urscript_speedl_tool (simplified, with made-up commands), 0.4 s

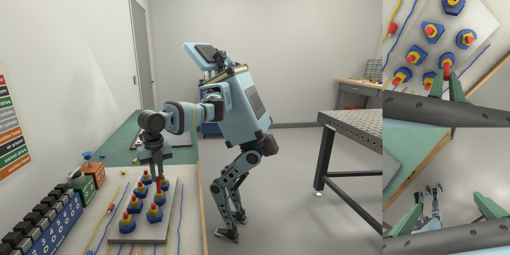R 178 196 1790, 0 100 0, 49 0 87, 110. L -136 407 640, 1 100 -1, 92 0 40, 13. Base. Camera 528, -1 33 94, 100 4 0

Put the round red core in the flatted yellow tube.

right: speedl(in_tool([0.000, 0.000, 0.000, 0.00, 0.00, 0.00]), a=5)
right: rq_move(0)
left: speedl(in_tool([0.001, 0.000, 0.075, 0.00, 0.00, 0.00]), a=5)
left: rq_move(255)
set_base([0.000, 0.000, 0.000])
